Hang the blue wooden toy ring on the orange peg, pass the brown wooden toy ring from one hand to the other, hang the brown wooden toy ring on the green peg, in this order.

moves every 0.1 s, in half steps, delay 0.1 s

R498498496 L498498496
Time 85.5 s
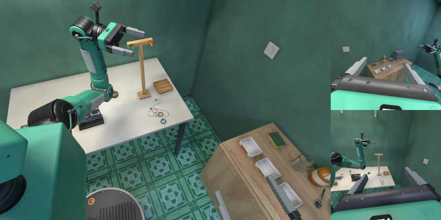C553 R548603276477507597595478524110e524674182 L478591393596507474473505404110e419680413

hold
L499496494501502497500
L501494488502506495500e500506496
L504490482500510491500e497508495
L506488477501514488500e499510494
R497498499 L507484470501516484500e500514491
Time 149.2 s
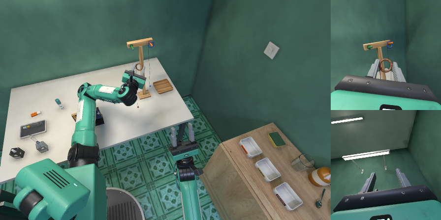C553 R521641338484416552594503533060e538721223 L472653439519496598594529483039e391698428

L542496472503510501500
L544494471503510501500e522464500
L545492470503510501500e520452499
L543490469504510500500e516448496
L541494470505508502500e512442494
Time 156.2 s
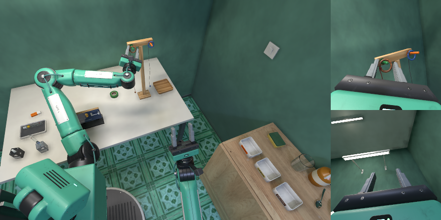C553 R521641338484416552594503533060e538721223 L458645467501482598593537506060e365652404

hold
L503498487
L513496464
L525494438e525498514
L535496415
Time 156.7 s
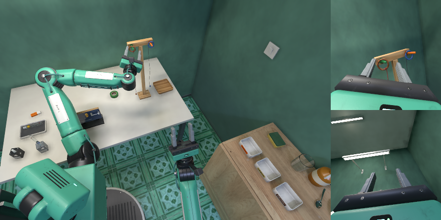C553 R521641338484416552594503533060e538721223 L462644458501482598593537506060e367652405

L540502406
L541508405
L538512411
L533512420e560456494
L525510438e549444477
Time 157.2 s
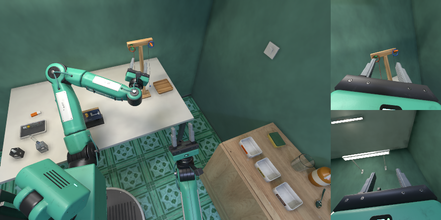C553 R521641338484416552594503533060e538721223 L471647437501482598593537506060e382644407

L511504465e529462481
Le511488495
hold
hold
hold
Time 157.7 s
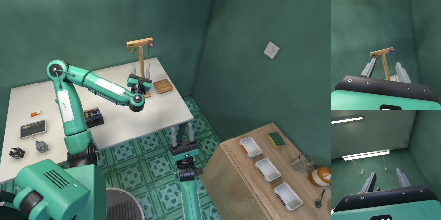C553 R521641338484416552594503533060e538721223 L473648433501482598593537506060e385640405

L500496496
hold
hold
hold
hold
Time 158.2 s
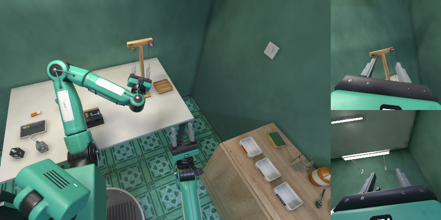C553 R521641338484416552594503533060e538721223 L473648433501482598593537506060e385639405

hold
hold
hold
hold
hold
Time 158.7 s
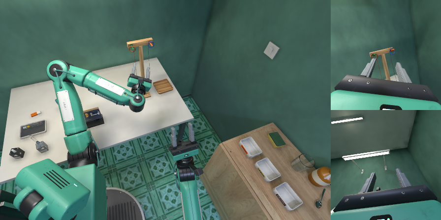C553 R521641338484416552594503533060e538721223 L473648433501482598593537506060e385639405

hold
hold
hold
hold
hold
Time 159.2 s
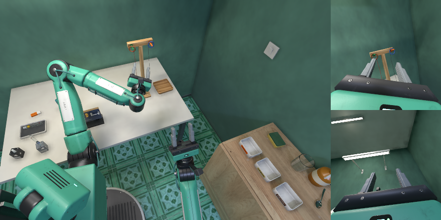C553 R521641338484416552594503533060e538721223 L473648433501482598593537506060e385639405

hold
hold
hold
hold
hold
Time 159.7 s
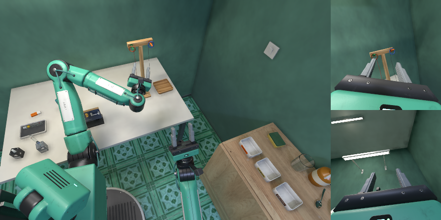C553 R521641338484416552594503533060e538721223 L473648433501482598593537506060e385639405

hold
hold
hold
hold
hold
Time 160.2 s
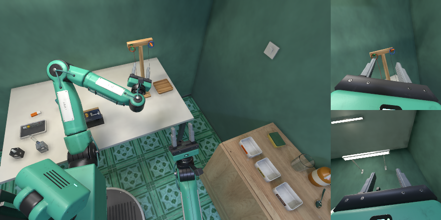C553 R521641338484416552594503533060e538721223 L473648433501482598593537506060e385639405

done
